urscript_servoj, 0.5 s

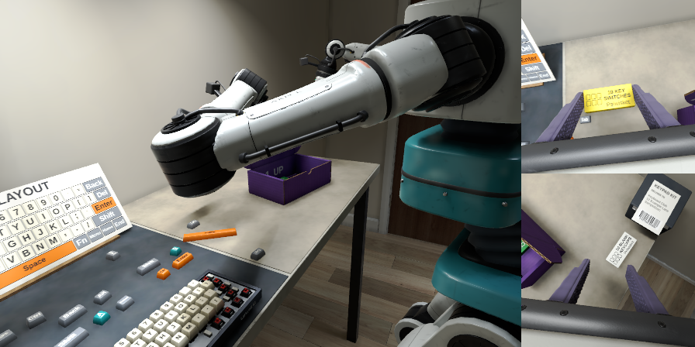R joints 86 42 -77 81 -95 80 0, 609 -214 145, 27 21 -94, 61 -79 0, 66. L joints 60 54 -61 119 -139 89 70, 545 278 108, 59 14 -80, 24 -97 0, 86. Torso joints 329. Base. Camera -109 683 367, 69 -64 -33, -69 -72 -4
servoj([1.5000, 0.7335, -1.3411, 1.4064, -1.6571, 1.3898, 0.0054]) # right
rq_move(124) # right
servoj([1.0419, 0.9463, -1.0660, 2.0699, -2.4219, 1.5464, 1.2145]) # left
rq_move(84) # left
set_torso([0.329])
set_base([0.000, 0.000, 0.0000])

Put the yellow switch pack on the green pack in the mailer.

servoj([1.4280, 0.6677, -1.4389, 1.4011, -1.9202, 1.2236, 0.5678]) # right
servoj([1.0959, 0.6755, -1.1773, 2.1639, -2.4813, 1.7427, 1.3479]) # left
rq_move(89) # left
